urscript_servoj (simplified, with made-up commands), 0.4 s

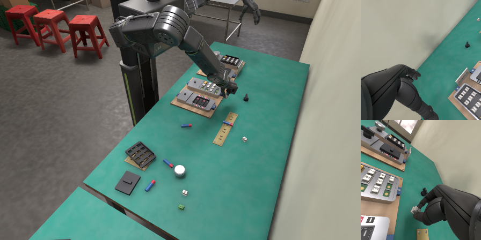R joints 116 8 -145 104 -12 1 127, 469 33 74, 0 2 -100, 34 94 2, 1, tips 13 30 104, 13 49 105, 6 38 53, -9 35 48, -18 35 43. L joints -62 64 91 126 89 -82 10, 328 465 264, 0 0 -100, -100 0 0, 81, tips 13 10 103, 18 -89 104, 3 -90 105, -11 -90 102, -24 -88 86. Torso joints 694. Base. Camera 811 -768 763, -43 55 -72, 79 62 0
right: servoj([2.0324, 0.1436, -2.5312, 1.8085, -0.2168, 0.0148, 2.2176])
right: rq_move(251)
right: set_thumb([0.013, 0.030, 0.104])
right: set_index([0.013, 0.049, 0.105])
right: set_middle([0.006, 0.038, 0.053])
right: set_ring([-0.009, 0.035, 0.048])
right: set_little([-0.018, 0.035, 0.043])
left: servoj([-1.0867, 1.1109, 1.5849, 2.2055, 1.5509, -1.4238, 0.1767])
left: rq_move(0)
left: set_thumb([0.013, 0.010, 0.103])
left: set_index([0.018, -0.089, 0.104])
left: set_middle([0.003, -0.090, 0.105])
left: set_ring([-0.011, -0.090, 0.102])
left: set_little([-0.024, -0.088, 0.086])
set_torso([0.694])
set_base([0.000, 0.000, 0.0000])

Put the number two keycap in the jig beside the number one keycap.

right: servoj([2.1132, 0.0100, -2.5139, 1.9955, 0.3681, -0.3686, 2.0647])
right: rq_move(254)
right: set_thumb([0.014, 0.041, 0.100])
right: set_index([0.015, 0.039, 0.101])
right: set_ring([-0.009, 0.036, 0.047])
right: set_little([-0.018, 0.034, 0.044])
left: servoj([-1.0871, 1.1101, 1.5833, 2.2067, 1.5499, -1.4217, 0.1772])
